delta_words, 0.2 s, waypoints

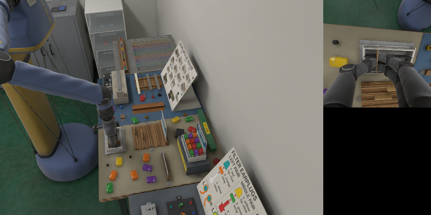R -303 1136 996, -2 99 10, -18 -11 98, 0, tips 0 -11 176, 15 10 178, -15 10 177. Base. Camera 1188, -2 67 74, 100 3 0

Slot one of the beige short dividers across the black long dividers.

R right 0 open 3t500497500i500503500m500503500 B500500500
